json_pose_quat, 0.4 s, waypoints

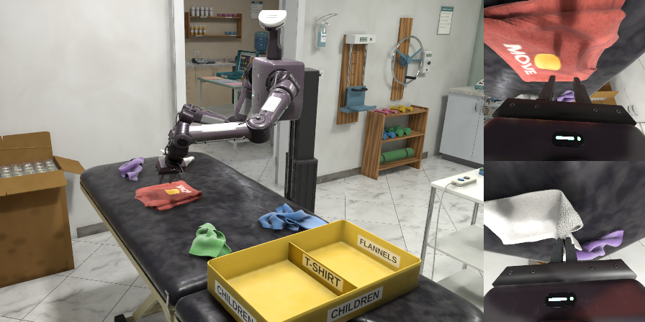R 534 -158 930, 40 -12 -91, 48 87 10, 5. L 595 224 924, 22 -54 -81, 96 27 9, 35. Base. Camera 724 1973 1576, -24 -92 -31, -97 25 2
{"right": {"position": [0.534, -0.158, 0.930], "rotation": [0.216, 0.252, 0.943, -0.007], "gripper": 0.005}, "left": {"position": [0.595, 0.224, 0.924], "rotation": [0.266, 0.586, 0.751, -0.150], "gripper": 0.035}, "base": [0.000, 0.000, 0.000]}

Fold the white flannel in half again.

{"right": {"position": [0.531, -0.164, 0.935], "rotation": [0.220, 0.252, 0.942, 0.001], "gripper": 0.003}}
